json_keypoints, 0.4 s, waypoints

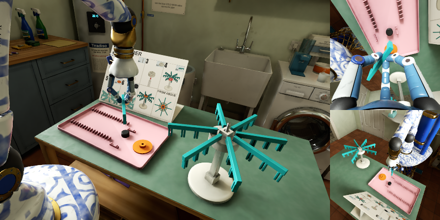R 431 183 192, -4 -1 -100, 87 -50 -3, 4, tips 0 -14 146, 6 6 144, -6 6 144. Camera 128 -316 514, 61 60 -53, 73 -68 8
{"arm": {"points": [435.9, 184.7, 311.5, 420.4, 189.1, 192.0, 441.6, 176.9, 191.3], "thumb": [0.0, -14.2, 145.7], "index": [5.6, 6.1, 143.7], "middle": [-5.6, 6.0, 144.0]}}

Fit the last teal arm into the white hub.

{"arm": {"points": [460.7, 120.1, 336.9, 448.6, 133.3, 217.4, 460.4, 107.9, 216.7], "thumb": [0.0, 6.3, 133.9], "index": [-13.0, -7.2, 128.8], "middle": [13.3, -8.2, 129.0]}}
